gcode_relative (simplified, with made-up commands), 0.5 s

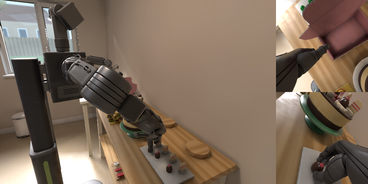R 333 -380 30, -1 0 -100, 62 79 -1, 21, tips 13 22 105, 20 56 106, 6 55 105, -8 34 52, -17 33 47. L 454 305 211, -6 -71 -71, -7 -70 71, 11, tips 58 -74 73, 25 -94 100, 5 -101 106, -16 -95 100, -35 -81 87. Base. Camera -48 -823 486, 55 79 -27, 82 -57 0

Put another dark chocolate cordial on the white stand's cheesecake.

T1 G91 G1 X-0.2 Y0.7 Z88.9 A0.0 B0.0 C0.0 S5.7
T1 M100 (ring) 0.1 -0.1 -1.5
T1 M100 (little) -0.4 0.0 -1.7
T2 G91 G1 X0.0 Y0.0 Z0.0 A0.0 B0.0 C0.0 S10.8
